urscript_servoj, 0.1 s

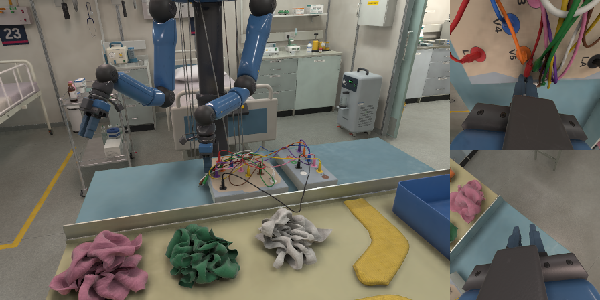R joints 42 3 122 0 -88 0, 432 -530 254, 45 -40 -80, -66 -75 0, 21. L joints -43 22 68 0 -90 119, 438 -114 58, 0 0 -100, 97 -24 0, 5. Torso joints 837. Base. Camera 1483 -239 630, -89 17 -42, 20 98 -3
servoj([0.7290, 0.0561, 2.1274, -0.0008, -1.5396, -0.0028]) # right
rq_move(198) # right
servoj([-0.7441, 0.3816, 1.1904, 0.0005, -1.5716, 2.0694]) # left
rq_move(241) # left
set_torso([0.837])
set_base([0.000, 0.000, 0.0000])

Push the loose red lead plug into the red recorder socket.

rq_move(255) # left
set_base([0.000, 0.000, -0.0003])
